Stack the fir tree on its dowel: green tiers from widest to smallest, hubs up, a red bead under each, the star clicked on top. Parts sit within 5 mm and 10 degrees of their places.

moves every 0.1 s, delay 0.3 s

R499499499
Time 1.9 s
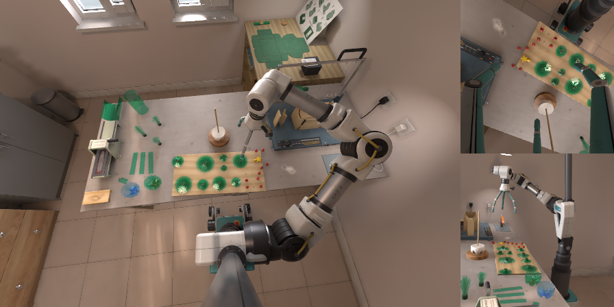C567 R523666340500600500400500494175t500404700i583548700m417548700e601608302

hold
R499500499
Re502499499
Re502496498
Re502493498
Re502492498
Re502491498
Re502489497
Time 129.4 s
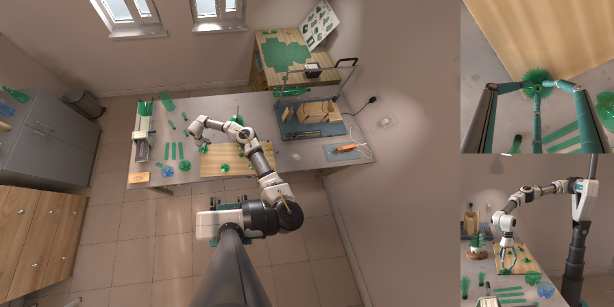C567 R445779378500600500418500442023t500482699i516510699m485509699e520672342

Rt500499500i499499500m501499500
Rt500504499i494497498m506496498
Rt500508497i489494496m511493496
Rt500511496i486493494m514492494
Ri487493495
hold
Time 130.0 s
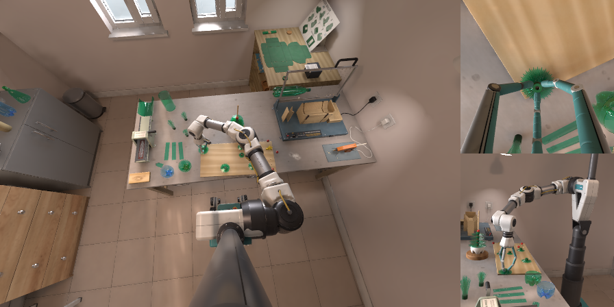C567 R445779378500600500418500442018t500485699i514508699m487508699e520672343

hold
hold
R500489498
R500477499
R504460502
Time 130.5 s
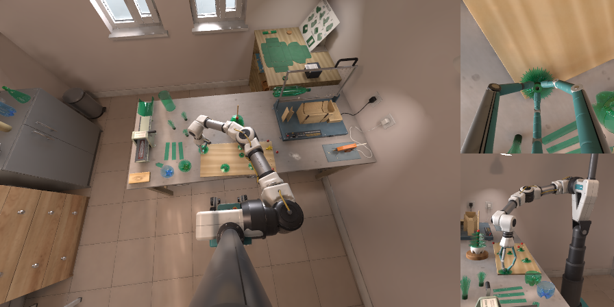C567 R445779378500600500418500442017t500486698i513508699m487508699e520672343

R510449506
R518443512
R525442517
R530444520
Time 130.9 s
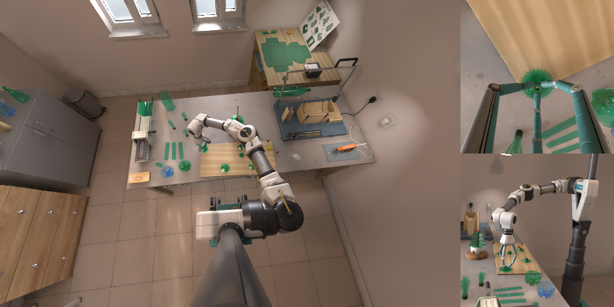C567 R446771378500600500418500442017t500486698i513508699m487508699e524665345

R532445521
R533445521
R533446521
R533446522
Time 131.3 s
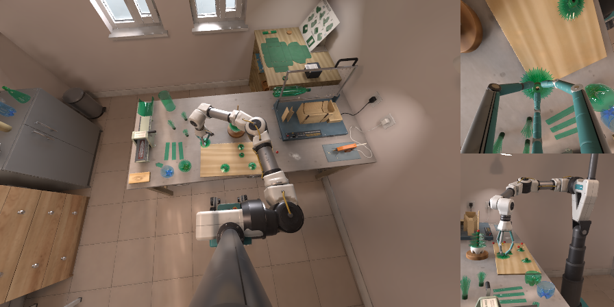C567 R454752384500600500418500442017t500486698i513508699m487508699e534654348

R533446522
R532446522t500508498i487494496
R532445521e520472497
R532446521
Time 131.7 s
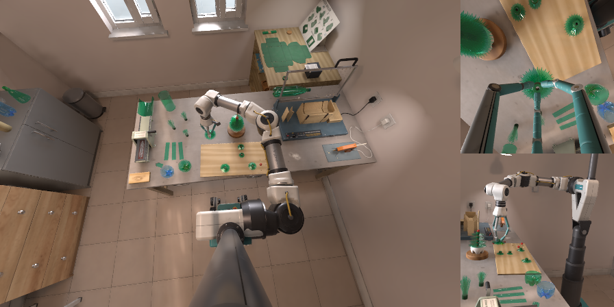C567 R466734392500600500419500442017t500486698i513508699m487508699e544644349

R533446522
R533446522
R535447523
R538453525
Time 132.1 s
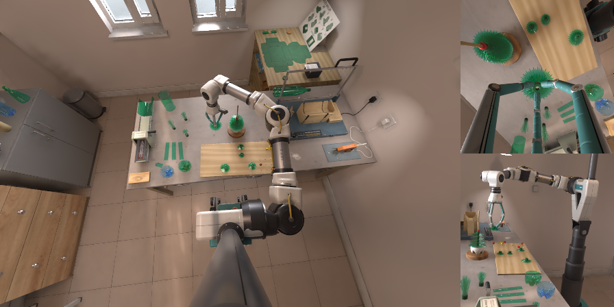C567 R477715399500600500419500442017t500486699i513508699m487507699e551634347

R542461528
R547473531
R550484533
R548494532
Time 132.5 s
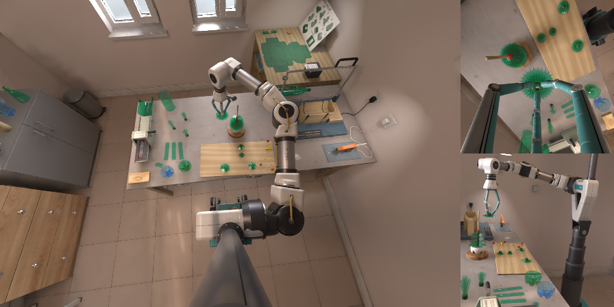C567 R489699408500600500419500442017t500486699i513508699m487507699e555628346

R542503528
R528512518
R515519509
R505516502
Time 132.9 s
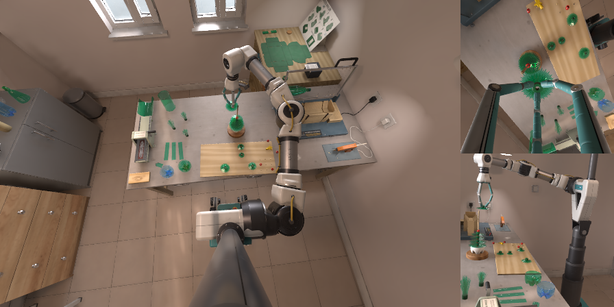C567 R506694419500600499418499442017t500486699i513508699m487507699e557629346

hold
hold
hold
hold
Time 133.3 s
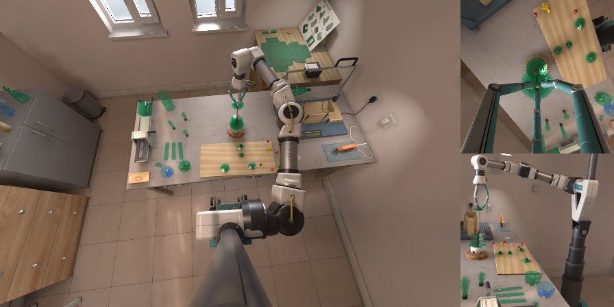C567 R511699422500600499419500442017t500486699i513508699m487507699e558632346

R498501499
R498503499
R498504498
R499505498
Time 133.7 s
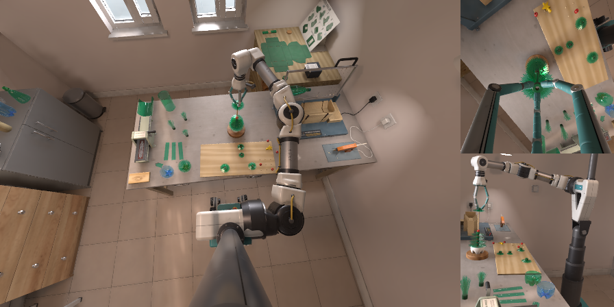C567 R511699422500600500418500442017t500486699i513508699m487507699e558632346

R499505498
R499505498
R499504498
R499504498
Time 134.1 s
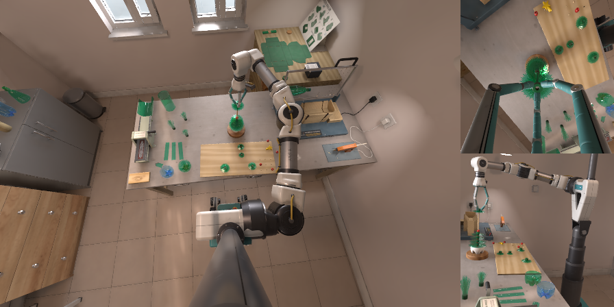C567 R511701422500600500419500442017t500486699i513508699m487507699e558633346

Ri487495495m514494495
hold
hold
hold
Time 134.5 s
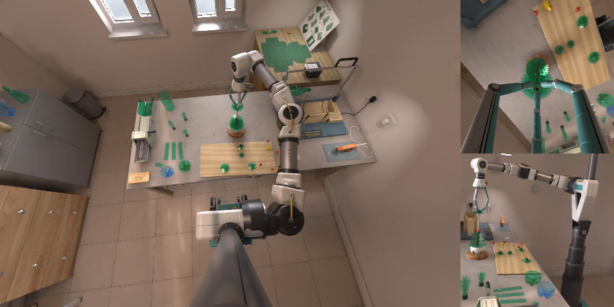C567 R511703422500600500419500442017t500485699i513508699m487507699e559633346

R499508498
R499517499
R499529499
R499536499
R499541498
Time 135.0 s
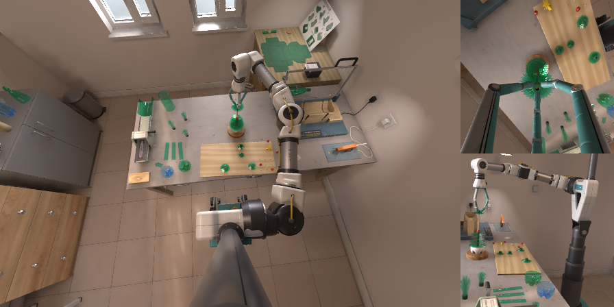C567 R511704422500600500418500442017t500485699i513508699m487507699e559635347

R499542498
R499543498
R499541498
R499536498
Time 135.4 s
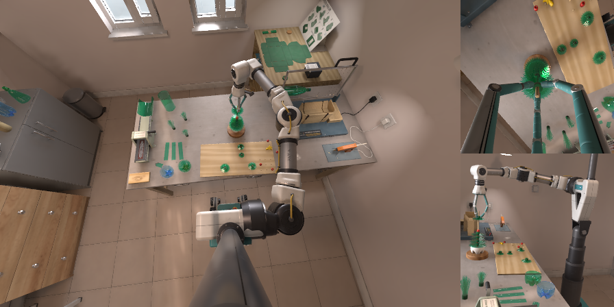C567 R511715423500600500418500442017t500486699i513508699m487508699e559639347

R499528498
R498516498
R499507498t500506498i490496497m510495496
Rt500502499i497499499m504498499
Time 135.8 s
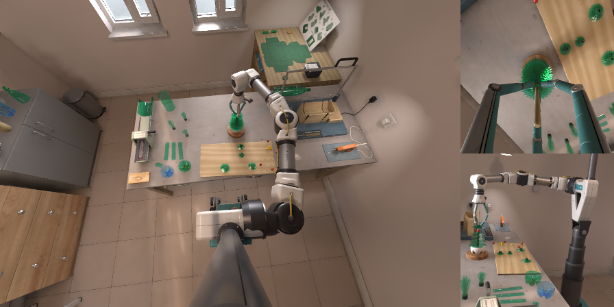C567 R511729422500600500418500442017t500486699i513508699m487508699e559647348

R499498498t500499500i501500500m500501500
Rt500499500i501501500m499501500
Rt500498500i502501500m499501500
Rt500498500i502502500m498501500
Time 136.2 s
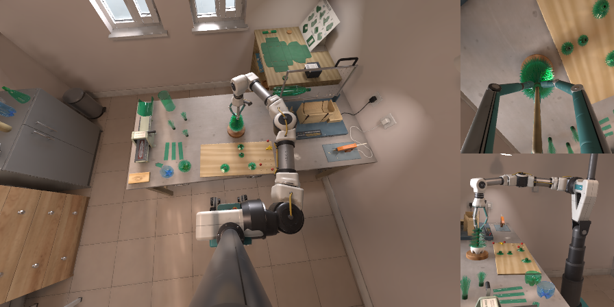C567 R511734422500600500418500442018t500485699i513508699m486508699e559649348

Rt500497500i503502500m497502500
Rt500497500
Rt500497500m498501500
R499498499i501500500
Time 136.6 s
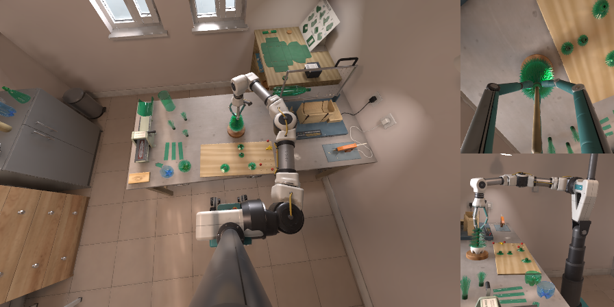C567 R511734422500600500419500442024t500482699i516510699m484509699e559649348

R499491496
R500482492m499500500
R504480477
R509485460i501500500e543481490
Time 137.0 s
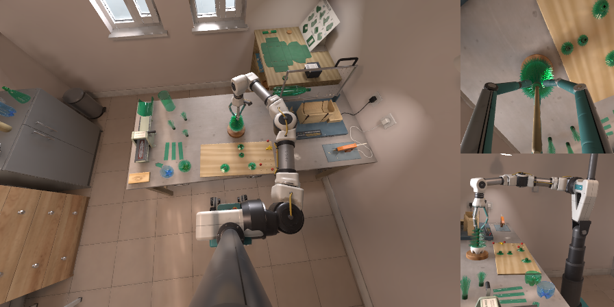C567 R511733422500600500418500442029t500479699i518511699m482511700e560648348

R524500455t500499501
R538515461
R551529473
R556536482
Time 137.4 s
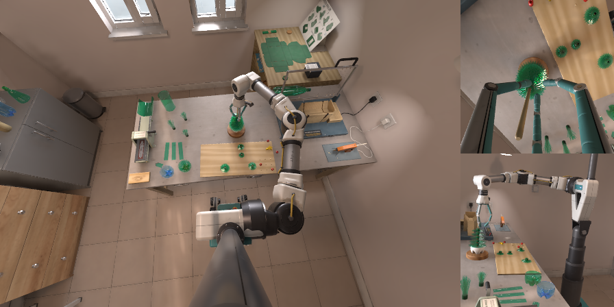C567 R514729413500600501419501442030t500479699i519511699m481511700e572643345

R558537486
R558537487
R558537487
R558537487
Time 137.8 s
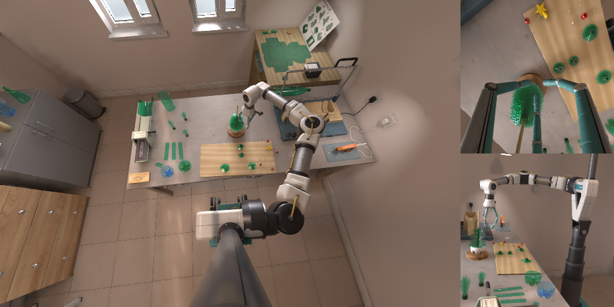C567 R532740405500600500418500442031t500478700i519511699m481511700e588646339

R558538487
R558537487
R556538486
R553539486e524515479
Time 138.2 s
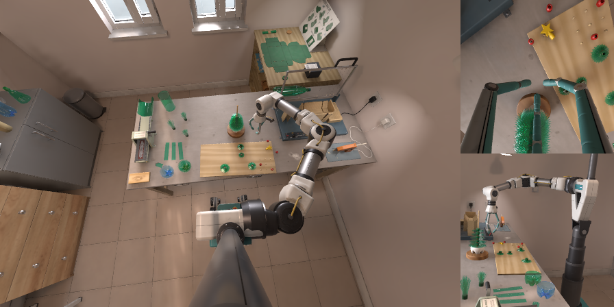C567 R549751402500600500418500442031t500478700i519511699m481511700e598651334

R543535486
R532529488
R519518492
hold
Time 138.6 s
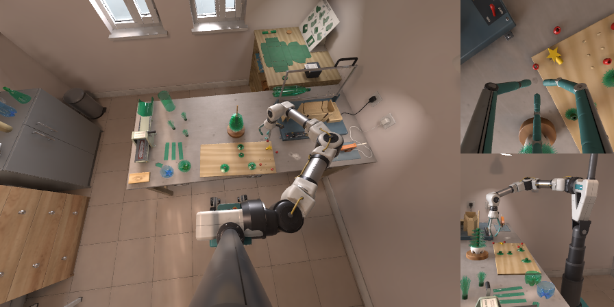C567 R569766397500600500418500442031t500478700i519511699m481511700e609657325

hold
hold
hold
hold
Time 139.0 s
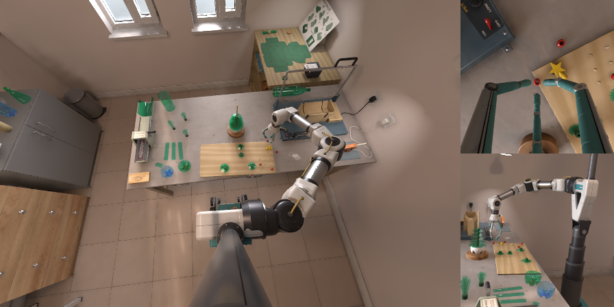C567 R574771395500600500419500442031t500478700i519511699m481511700e610659323

hold
R499508499
R499517499
R499524499
R499524499
R500516499
R499508499501500500500
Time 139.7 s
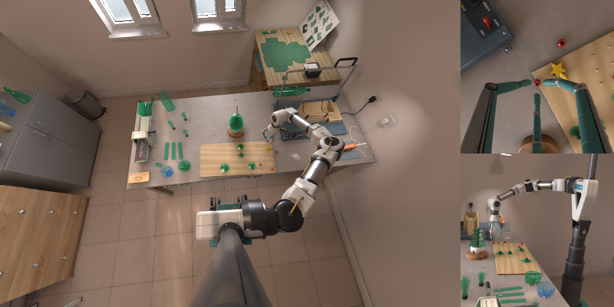C567 R574775395500600500418500442031t500478700i519511699m481511700e609662324

hold
Rt500504500i498499500m503499500
Rt500506500i496498500m505498500
Rt500506500
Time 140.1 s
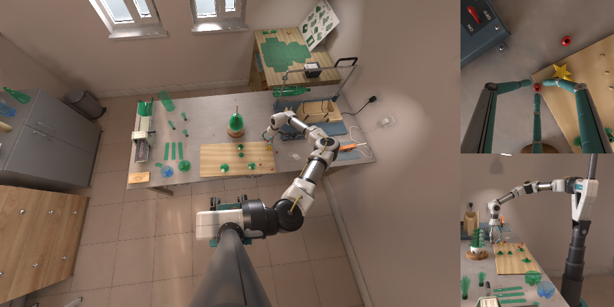C567 R574780395500600500419500442031t500478700i519511699m481511700e608664324

Rt500506500i496498501m504497500
Rt500506500i496498500m504497500
Rt500506500i496498500m504497500
Rt500502500i499500500m505497500
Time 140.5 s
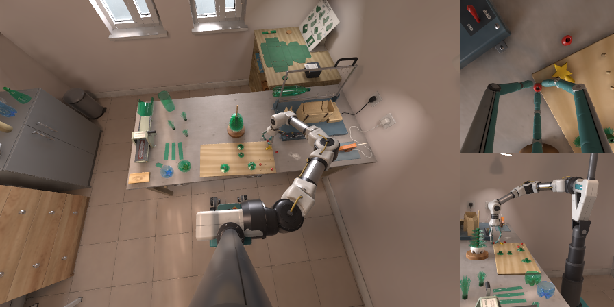C567 R574780395500600500418500442021t500484700i515509699m486509700e608664324

Rt500504498i495497498m505498498
Rt500508497i489493496m509495496
Ri488493495m509495495
Rm509495496
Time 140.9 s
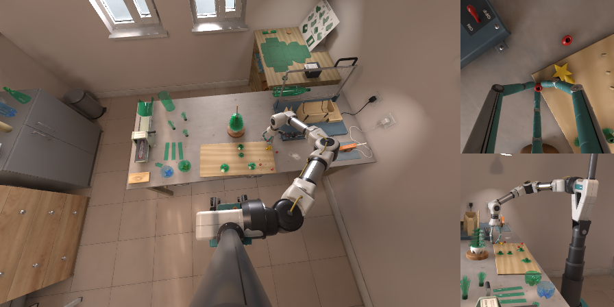C567 R574780395500600500418500442015t500488700i514508700m488507700e608664324

hold
Rt500507497
Rm510496497
hold
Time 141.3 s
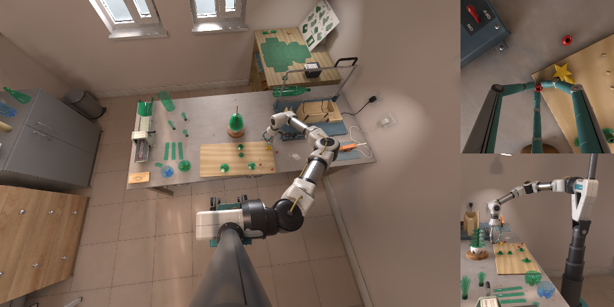C567 R574780395500600500418500442013t500489699i513508699m489506699e608664324

Rt500508498i488492496
Rm511495496
R499492499i487492495
R499482499t500508497i486492495m511494496
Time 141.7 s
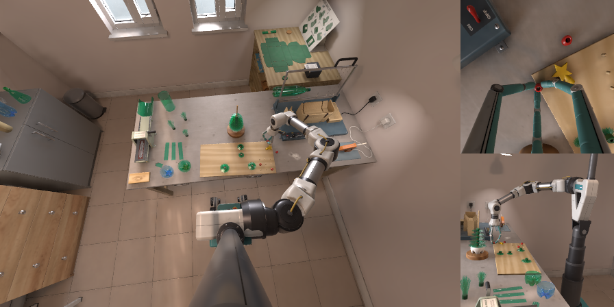C567 R574780395500600500418500442013t500490699i513508699m489507699e608664324

R496467500
R491452502t500509497m512494496
R484443505i485491494
R474440509
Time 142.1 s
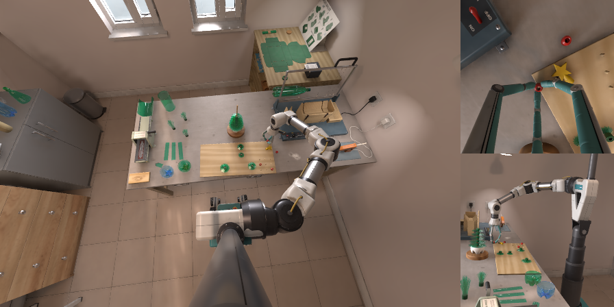C567 R574778395500600500418500442013t500490699i513508700m489507699e609662323

R467441512m513494495e488475512
R463442515t500509497
R463443515
R462443515
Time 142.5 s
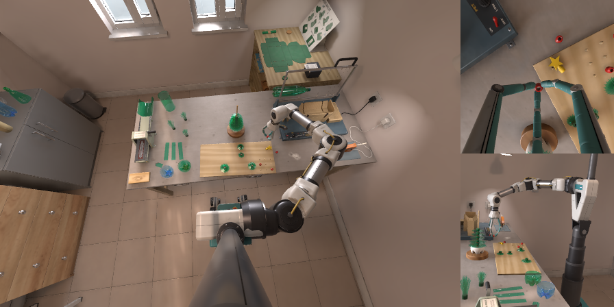C567 R568760398500600501418500442013t500490699i513508700m489506699e609654325

R462443514
R462443515
R462443514
R462443514
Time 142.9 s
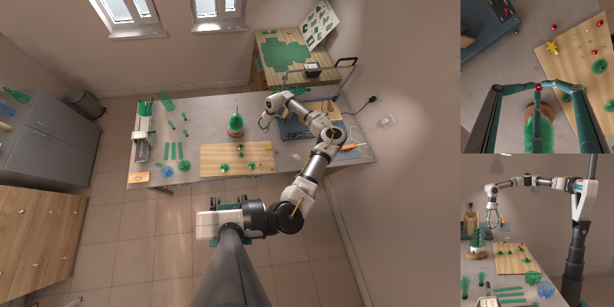C567 R556741403500600501418500442013t500490699i513508700m489507699e602646330

R463443514
R462443515
R461443515
R461445515
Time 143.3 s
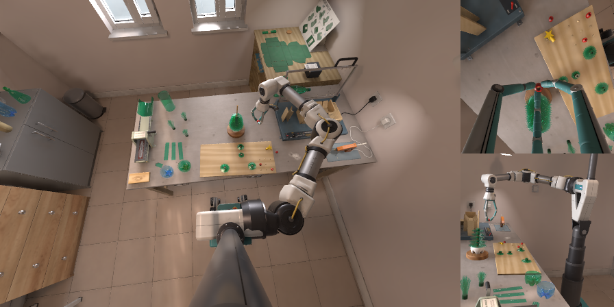C567 R544722408500600500418500442013t500490699i513508700m489507699e593638335

R457449516
R452457519
R448470520
R448485520
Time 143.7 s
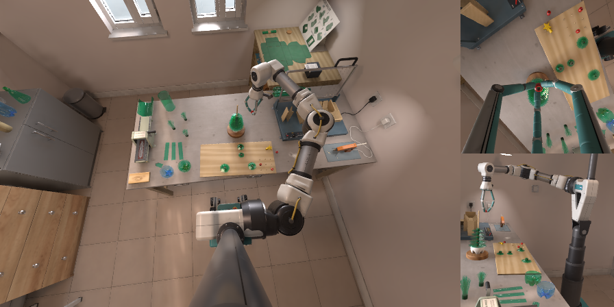C567 R532703414500600500418500442013t500490699i513508700m489507699e580631340

R458501515
R474514509
R488518504
hold
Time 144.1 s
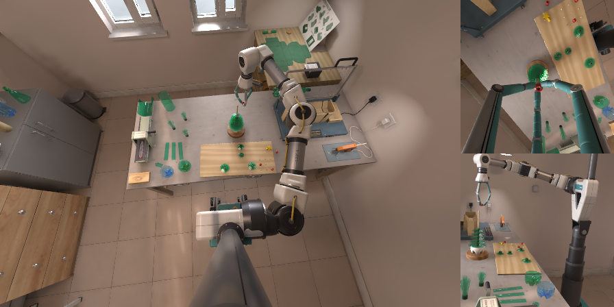C567 R515694421500600500418500442013t500490699i513508700m489507699e560629345

R500505499
hold
Rt501509497i484492494m514495495
hold
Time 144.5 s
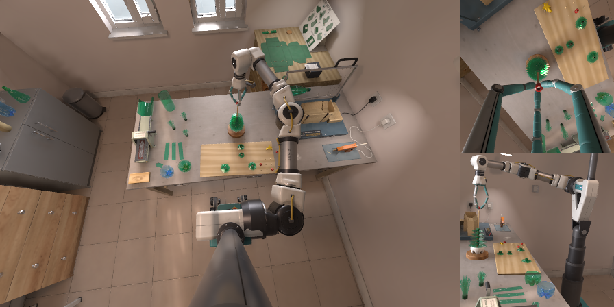C567 R511699423500600500418500442013t500490699i513508700m489507699e558632346

hold
R498501499
R498502499
R498504499
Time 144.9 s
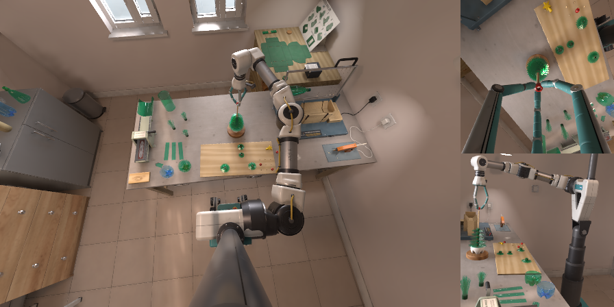C567 R511699423500600500418500442013t500490699i513508700m490507699e558632346

R499504498
R499505498
R499504498
R499504498
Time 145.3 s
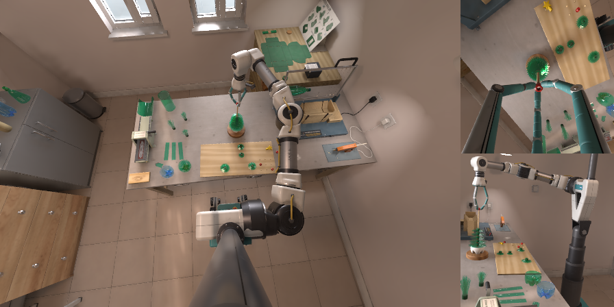C567 R511701423500600500418500442013t500490699i513508700m490507699e558633346

R499504498
hold
hold
hold
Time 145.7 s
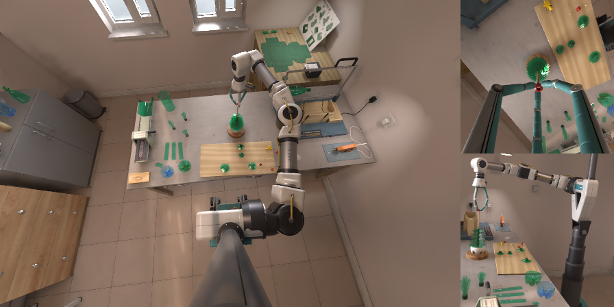C567 R511703423500600500418500442013t500490699i513508700m490507699e558634346

Rt501508497i483492493m513494495
hold
hold
R499510499
R499521499
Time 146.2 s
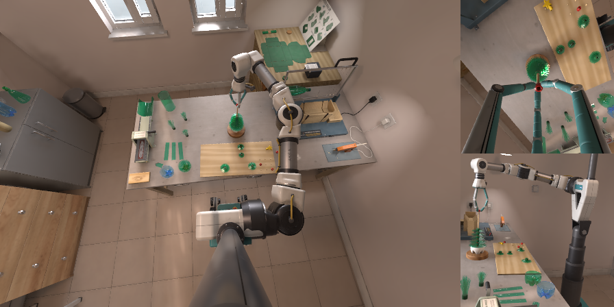C567 R511703423500600500418500442013t500490699i513508699m490507699e558634346

R499536498
R499543498e501521503
R499548498e500523504
R499548498
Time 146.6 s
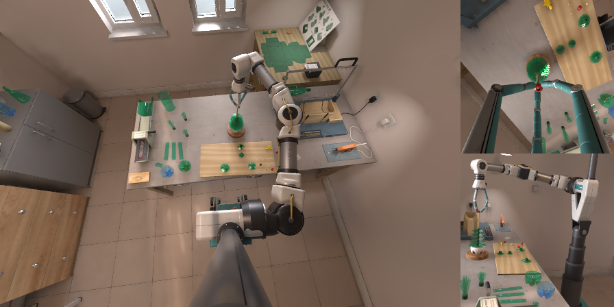C567 R511707423500600500419500442013t500490699i513508699m489506699e559637347

R499543498
R499535499
R499521499
Rt501506498i488493495m510496496
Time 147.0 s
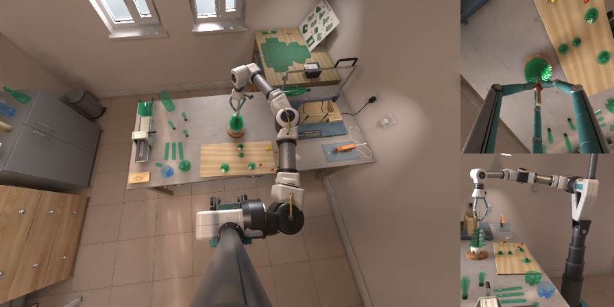C567 R511725423500600500418500442013t500490699i513508699m489506699e559645348

Rt500502500i496498499m503499499
R499498498t500499500i501500500m499500500
Rt500499500i501501500m499501500
Rt500498500i501501500m499501500
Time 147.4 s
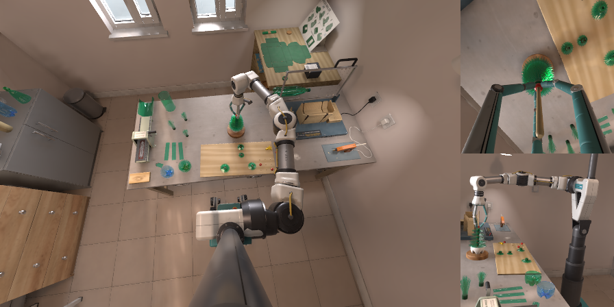C567 R511732423500600500419500442013t500490699i513508699m489507699e559648348

Rt500498500i501501500m498501500
Rt500493500i504503500m495503500
Rt500492500i505503500m495503500
Ri503501500m496502500
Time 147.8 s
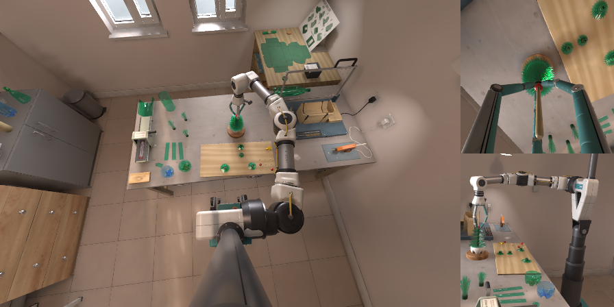C567 R511732423500600500418500442017t500487699i515509700m487508699e559648348

Rt500497500m498501500
R499492496
R499483491t500499500
R500479477
